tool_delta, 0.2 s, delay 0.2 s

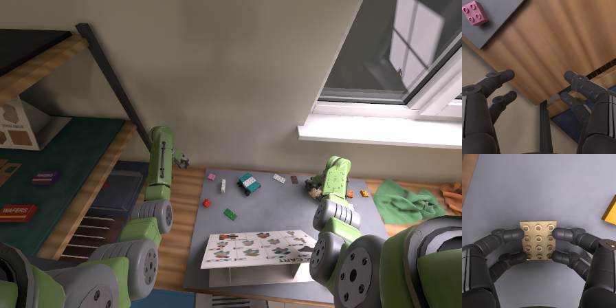R 447 859 406, 0 100 0, 52 0 -85, 35, tips 18 -26 131, 18 25 130, -18 25 130, -18 -25 130. L -274 742 477, -3 100 3, -71 0 -71, 70, tips 19 43 145, 18 -43 145, -18 -42 145, -18 42 145. Base. Camera 875, 0 79 61, 100 0 0

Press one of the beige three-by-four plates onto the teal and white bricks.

R500501488500500500485t500505498i500491497m500491497r500510497 L500500500500500500501t500500500i500500500m500501500r500500500 B500500500
